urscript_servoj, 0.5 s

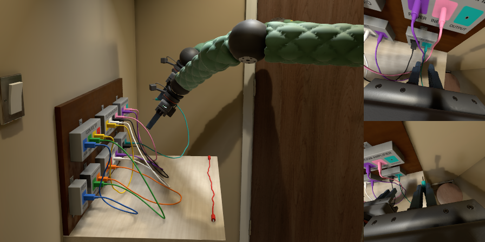R joints 109 59 -119 99 -111 49 -128, 916 -439 1057, 60 -1 -80, -2 -100 0, 9. L joints 95 -6 -114 66 65 -61 85, 946 -288 965, 61 -1 -79, -2 -100 0, 20. Torso joints 715. Base. Camera 759 1258 1300, 4 -98 -20, -100 -4 0
servoj([1.9086, 1.0305, -2.0849, 1.7253, -1.9458, 0.8475, -2.2427]) # right
rq_move(234) # right
servoj([1.6628, -0.1124, -1.9826, 1.1538, 1.1281, -1.0606, 1.4883]) # left
rq_move(208) # left
set_torso([0.715])
set_base([0.000, 0.000, 0.0000])

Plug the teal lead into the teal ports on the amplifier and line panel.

servoj([1.8838, 0.9412, -2.0893, 1.7083, -1.9824, 0.8473, -2.1451]) # right
rq_move(255) # right
servoj([1.7720, 0.0204, -1.9633, 1.4566, 1.1242, -1.1797, 1.6570]) # left
set_torso([0.717])
set_base([0.000, 0.000, 0.0009])
